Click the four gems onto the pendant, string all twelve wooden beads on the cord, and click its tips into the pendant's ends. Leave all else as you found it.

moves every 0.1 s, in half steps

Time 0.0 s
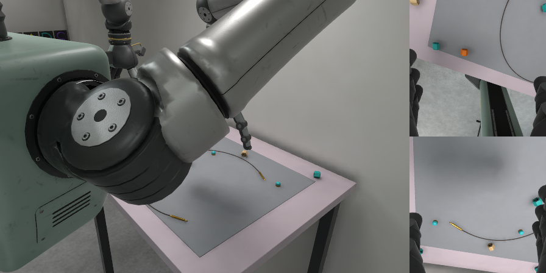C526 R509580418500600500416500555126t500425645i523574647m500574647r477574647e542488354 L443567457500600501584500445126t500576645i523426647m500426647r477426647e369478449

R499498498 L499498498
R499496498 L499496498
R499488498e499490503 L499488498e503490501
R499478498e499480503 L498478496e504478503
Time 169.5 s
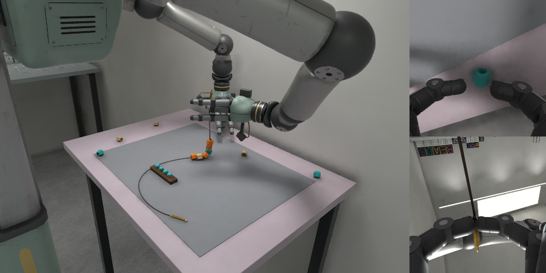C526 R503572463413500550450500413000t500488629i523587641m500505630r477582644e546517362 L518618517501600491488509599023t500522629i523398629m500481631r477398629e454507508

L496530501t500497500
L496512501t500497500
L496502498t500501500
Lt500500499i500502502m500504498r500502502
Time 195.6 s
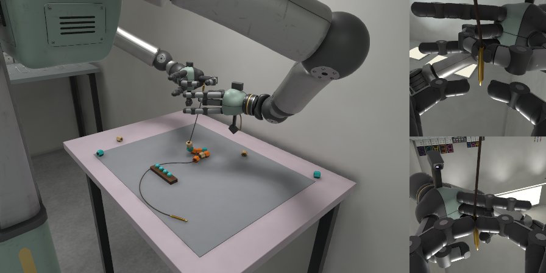C526 R498569469413500550450500413000t500488629i523589640m500505631r477585642e546517365 L499561469537490408593501537021t500521629i523408638m500482630r477401632e398522532

L481504539t500506500i500491493r500497497
L468508548501500499500t500502500i500496497r500498498
L434522543511500498500i500496497
R499496499 L405536529529500496500i500496496
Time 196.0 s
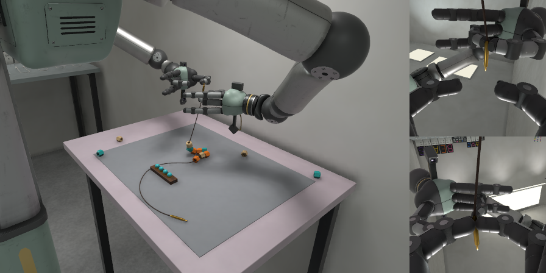C526 R498569469413500550450500413000t500488629i523584643m500505631r477585642e546517365 L491564478537493407593500537033t500527629i523401632m500476630r477398630e393518534

R499494499i500498501 L392542503549502491500
R499492499 L388544480567506488500i500496496e439398528
L390544470580512487500i500497498e442396520
R500494497 L394542469585518490500
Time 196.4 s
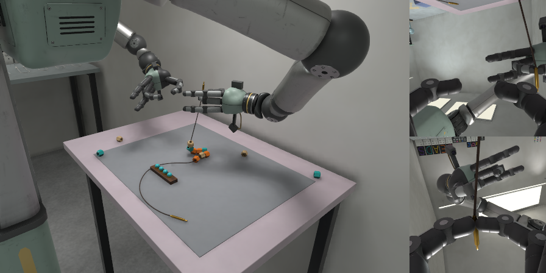C526 R498568469413500550450500413000t500488629i523583643m500505631r477585642e546517365 L468575477535532412593476528033t500526629i523400632m500476630r477398629e378499540

L394542469588526493500i500497497
R500496497 L400542472587534498500
L408544478586540500500e511480503
R500498497 L424546490585544507500e562496512
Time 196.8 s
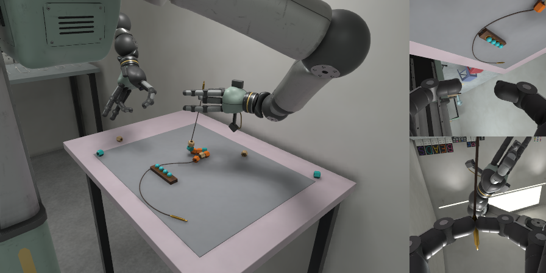C526 R498567469413500550450500413000t500488629i523583643m500505631r477585642e546516365 L445585472520580443593467487033t500526629i523398629m500476630r477398629e371489540

L458550511581548513500e631516514
L486554518574546517500e684538501
L475556490560538516500e698548478
L450558459546530515500
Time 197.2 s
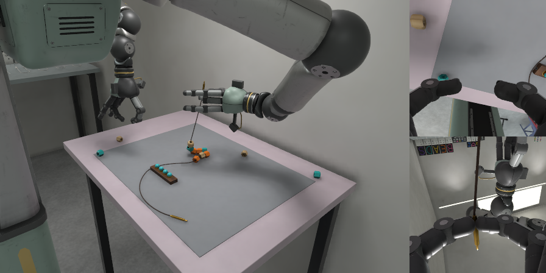C526 R498568469413500550450500413000t500488629i523583643m500505631r477585642e546516365 L437597475499599489584495445033t500526629i523397629m500476630r477398629e403495540

L425552449531520510500
L415544456518512505500
L418536469508504503500
L432526481
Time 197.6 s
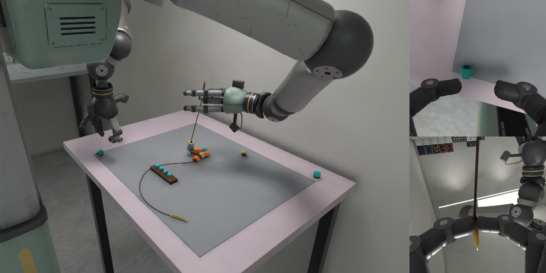C526 R498567468413500550450500413000t500488629i523583643m500505631r477585642e546516364 L420607466494600505577508437033t500526629i523397629m500476630r477398629e422510531

L464514492
L487504498
L499500499
hold
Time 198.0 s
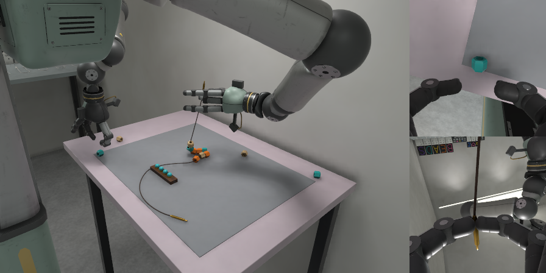C526 R498567469413500550450500413000t500488629i523583643m500505631r477585642e546516365 L416609465494600505577508437033t500526629i523397629m500476630r477398629e420513530

hold
hold
L497538503500498500500t500497500m500503500
L497574508t500495500m500505500e426544507
